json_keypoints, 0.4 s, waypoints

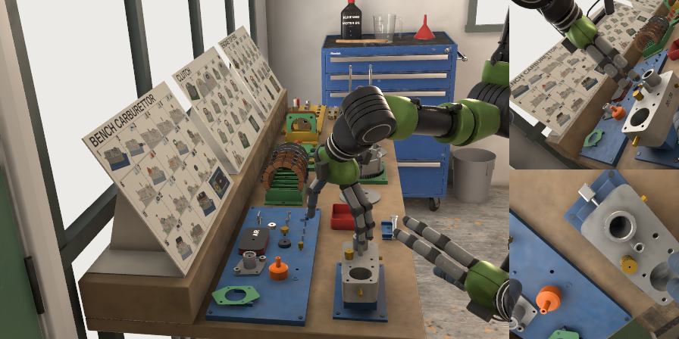R 487 -64 119, 0 0 -100, -64 77 0, 119, tips 0 -69 146, 12 67 147, -12 67 147. L 380 136 163, 56 -83 6, -51 -40 -76, 126, tips 0 75 145, 12 -74 147, -12 -74 147. Base. Camera 622 869 608, 1 -93 -37, -100 1 -6
{"right": {"points": [487.0, -63.8, 239.0, 531.2, -117.8, 119.0, 442.5, -10.3, 118.9], "thumb": [0.0, -69.2, 146.2], "index": [11.5, 67.1, 147.2], "middle": [-11.5, 67.4, 147.1]}, "left": {"points": [313.3, 235.7, 156.1, 343.1, 107.3, 107.4, 417.3, 165.3, 219.0], "thumb": [0.0, 75.2, 145.4], "index": [11.5, -74.1, 146.5], "middle": [-11.5, -74.1, 146.5]}, "base": [0.0, 0.0, 0.000]}

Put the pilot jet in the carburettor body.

{"right": {"points": [496.5, -78.7, 240.9, 533.4, -116.7, 120.9, 459.0, -41.0, 121.0], "thumb": [0.0, -51.6, 145.8], "index": [11.5, 49.5, 147.0], "middle": [-11.5, 49.2, 146.9]}, "left": {"points": [313.5, 235.8, 156.1, 343.2, 107.5, 107.3, 417.5, 165.4, 218.9]}, "base": [0.0, 0.1, 0.000]}
